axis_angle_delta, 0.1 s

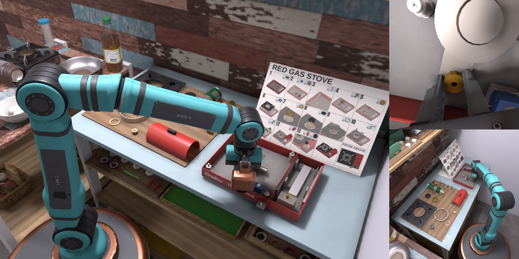R 509 -401 31, 0 0 -100, 61 -79 0, 23. Camera -112 -799 830, 55 54 -64, 70 -71 0

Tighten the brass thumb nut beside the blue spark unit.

position: 0.0 0.0 0.0; rotation: 0.00 0.00 -1.00 36.0; gripper: 2.0
